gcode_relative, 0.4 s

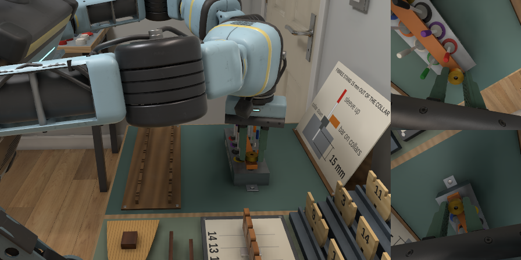R 562 -22 906, -1 0 -100, -98 21 0, 25. L 563 155 905, -1 0 -100, -63 78 1, 25. Base. Camera 418 -710 1303, 4 90 -44, 100 -4 0

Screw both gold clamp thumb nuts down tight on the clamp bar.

T1 G91 G1 X-0.3 Y-0.1 Z-0.1 A-0.1 B0.0 C-0.4 S39.8
T2 G91 G1 X-1.0 Y0.3 Z0.0 A-0.1 B-0.4 C-0.2 S39.8
